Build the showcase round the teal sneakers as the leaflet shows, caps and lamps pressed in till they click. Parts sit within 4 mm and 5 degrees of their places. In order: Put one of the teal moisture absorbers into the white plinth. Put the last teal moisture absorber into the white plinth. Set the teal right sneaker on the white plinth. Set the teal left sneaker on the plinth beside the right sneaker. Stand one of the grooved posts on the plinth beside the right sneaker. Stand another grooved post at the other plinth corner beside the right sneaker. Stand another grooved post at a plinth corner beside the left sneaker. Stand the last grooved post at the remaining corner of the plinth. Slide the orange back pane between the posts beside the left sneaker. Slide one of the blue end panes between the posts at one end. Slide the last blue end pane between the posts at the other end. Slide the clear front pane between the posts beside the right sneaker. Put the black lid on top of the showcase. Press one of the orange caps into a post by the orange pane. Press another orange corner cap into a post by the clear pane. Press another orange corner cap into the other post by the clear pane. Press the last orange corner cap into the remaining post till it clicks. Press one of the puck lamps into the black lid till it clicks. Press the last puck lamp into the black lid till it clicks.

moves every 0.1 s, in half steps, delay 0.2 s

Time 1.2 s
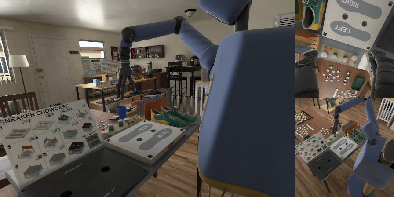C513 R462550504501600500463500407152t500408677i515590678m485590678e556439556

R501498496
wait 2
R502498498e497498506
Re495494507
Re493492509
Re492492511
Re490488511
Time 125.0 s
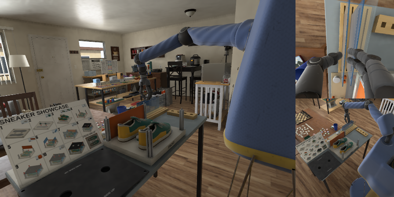C513 R491583598509599493581488442012t500482676i515516678m485516677e566462537

hold
R498500498
hold
hold
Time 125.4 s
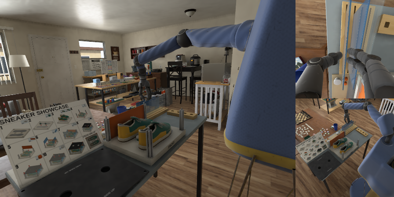C513 R489585600509599493581488442012t500482676i515516678m485516677e564464536

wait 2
Rt500504500i500495500m500496500
hold
Rt500504500i500495500
Rt500504500i500495500m500496500
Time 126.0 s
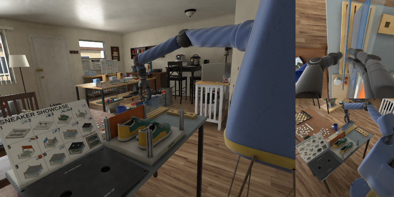C513 R489585600509599493581489442006t500484676i515513678m485513678e564464536

Rt500504500i500495500m500496500
Rt500500501i500499500
Rt500501500i500498499m500501500
Rt500510495i500492496m500495497
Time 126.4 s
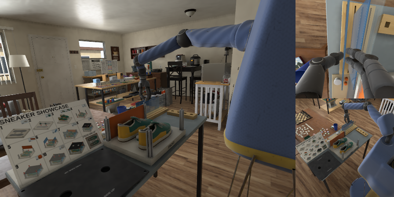C513 R489585600509599493581489442002t500486677i515511679m485510678e564464536

Rt500518491i500485493m500488494
Rt500523487i500481491m500483492
R503494496t500522489
R503492496
R501478496
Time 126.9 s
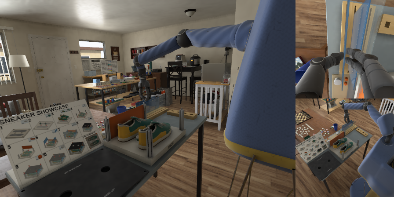C513 R489585600509599493580488442000t500489676i515509678m485509677e564464536

R498456498
R498440498
R498436498
R500454498
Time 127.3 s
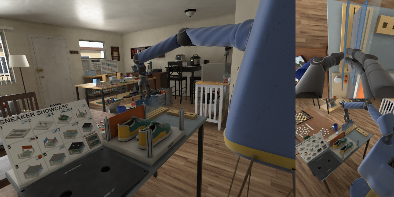C513 R489578600509599493581489442000t500489676i515509678m485509677e564460535

R500474498
hold
hold
hold
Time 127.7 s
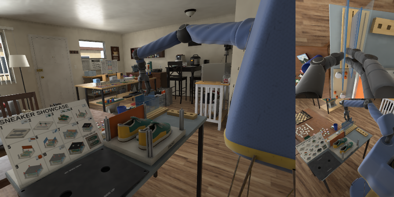C513 R489572600509599493581489442000t500489676i515509678m485509677e564457534

hold
hold
R503496494
R503496494
R503496494
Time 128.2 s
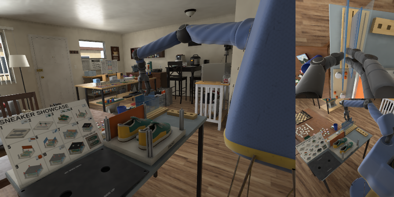C513 R489573600509599493581489442000t500489676i515509678m485509677e564457534

hold
hold
R503466496500502500500
R503436494
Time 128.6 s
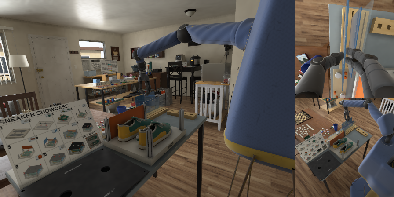C513 R489572600509599493580488442000t500489676i515509678m485509677e564457535

R503406494500506500500
R505394491500512500500
R504386484500520500500
R510390473500528498500
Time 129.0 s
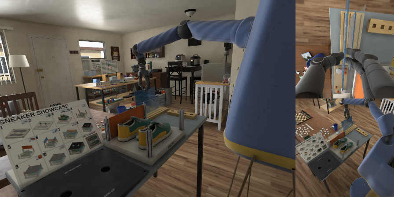C513 R489556600508599493578489438000t500489676i515509678m485509677e566447533

R514406457500534498500e517444490
R518422442500536498500e541438496
R524440429500538500500e556442504
R528452415500538500500e566450507
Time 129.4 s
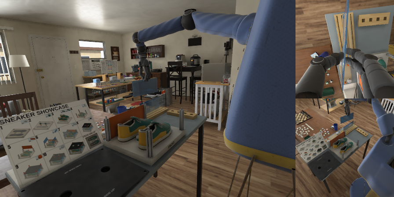C513 R491536592507599492561490422000t500489676i515509678m485509677e575432532

R531464405498538500500e571464512
R530470397498538500500e569470512
R531478395498538498500e566472507
R531484389498538498500e563486511
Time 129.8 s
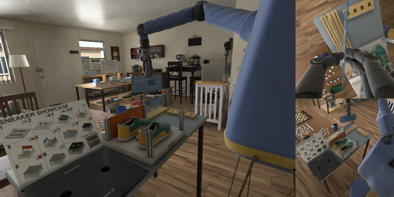C513 R497528573504600492537491408000t500489676i515509678m485509677e593421535

R531488389498536500500e561500514
R531492389498536500500e556508516
R531494389498536500500e548494507
R532500387498538498500e542486500
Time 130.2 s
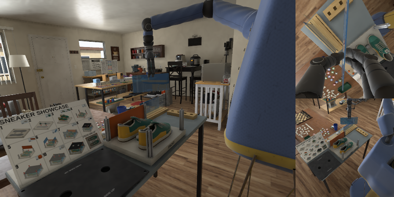C513 R503526551502600492511492401000t500489676i515509678m485509677e608418537

R531502391498538498500e536496503
R531504393498538500500e533512511
R527508405498538500500e529516512
R524512412496538499500e521518511
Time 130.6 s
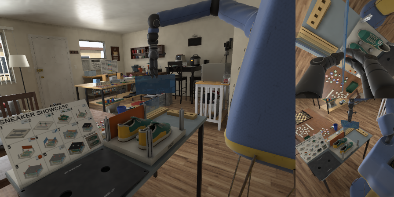C513 R511526526500600493480493402000t500489676i515509678m485509677e617416537

R521516424496538497500
R516518440498538498500
R512522455498538498500
R508528469498532500500
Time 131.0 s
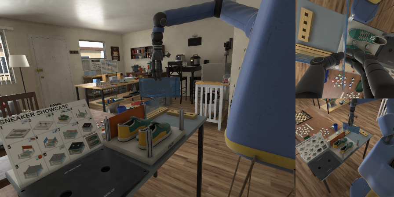C513 R515530513500600492456493410000t500489676i515509678m485509677e620419539

R504534482498522500500
R501534492498512500500e497522510
R499520496
R501504496
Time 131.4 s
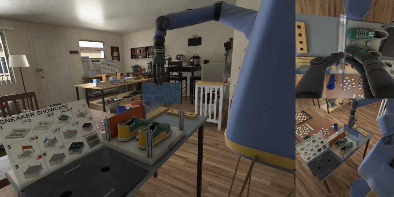C513 R516537509499600492441493420000t500489676i515509678m485509677e619424541

hold
hold
hold
R498498498
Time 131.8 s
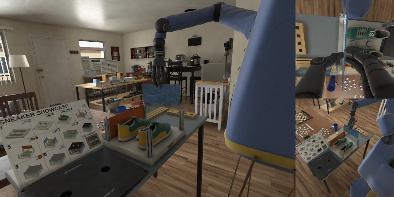C513 R516538509499600491441492420000t500489676i515509678m485509677e620424541

hold
hold
hold
hold
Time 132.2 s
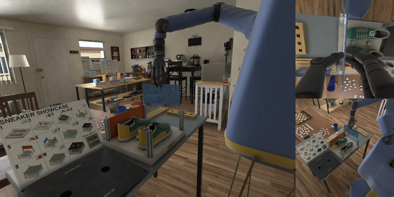C513 R516539509499600491441492420000t500489676i515509678m485509677e619424541

hold
hold
R498496498
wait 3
R507502507
R512508516500502500500
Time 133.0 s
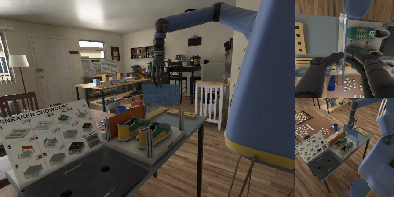C513 R515539509499600491441492420000t500489676i515509678m485509677e619424541

R511512512
R504510503
R498508498
R499508496
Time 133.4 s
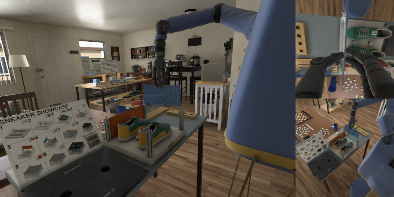C513 R517541512499600491440492420000t500489676i515509678m485509677e621427542

R501508496
R501506496
R498504498
R498502500
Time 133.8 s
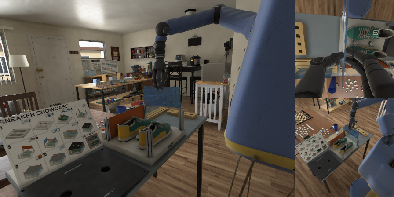C513 R517544512499600491440492420000t500489676i515509678m485509677e620428543

R498500500
R498500498
R499504496
R501506496
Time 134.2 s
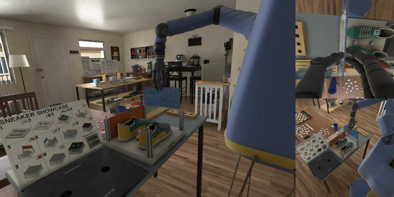C513 R516545512499600491440492420000t500489676i515509678m485509677e620429543

R500508498
R500508498
R501506496
R501502496e498500500
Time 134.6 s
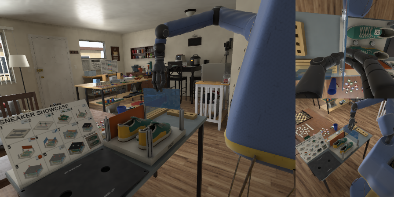C513 R516547512499600491440492420000t500489676i515509678m485509677e619430544

hold
R501496496
hold
hold
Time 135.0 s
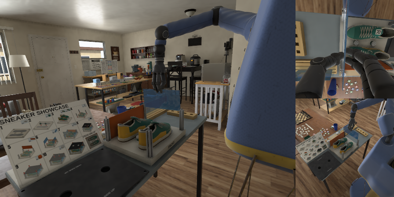C513 R516548512499600491440492420000t500489676i515509678m485509677e619429543

hold
R505512495504500503500
R509530491
R509546491503500505500
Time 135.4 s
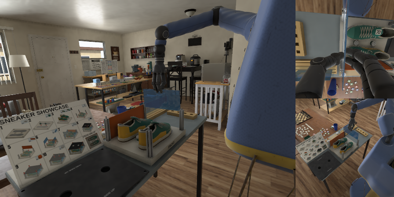C513 R517549512498600492440493420000t500489676i515509678m485509677e619430544

R505552495
R503558496e490534511
R500560498e486534510
R499560496e486534510
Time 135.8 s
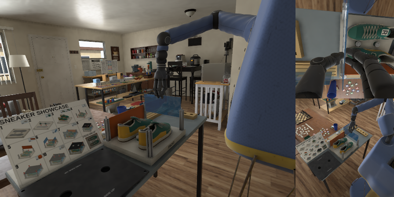C513 R518561512496600493441493420000t500489676i515509678m485509677e618437546

R501556496e487534508
R500546498
R502532498
R501522496
